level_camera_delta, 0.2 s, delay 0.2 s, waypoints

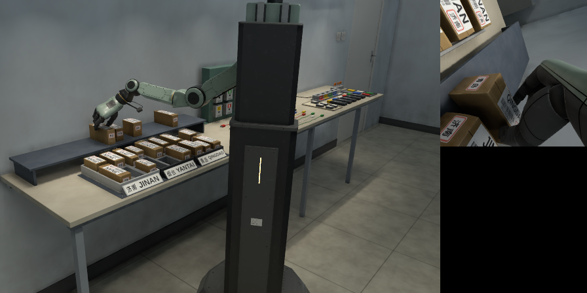R -579 586 1892, -45 82 36, -63 0 -78, 26, tips 19 24 149, 19 86 150, 8 53 89, -13 48 79. Base. Camera 666, 1 34 94, 100 -3 0

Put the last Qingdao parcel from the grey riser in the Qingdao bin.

R500467499499499500485t501511498i501489499m500500493r500500494 B501500500
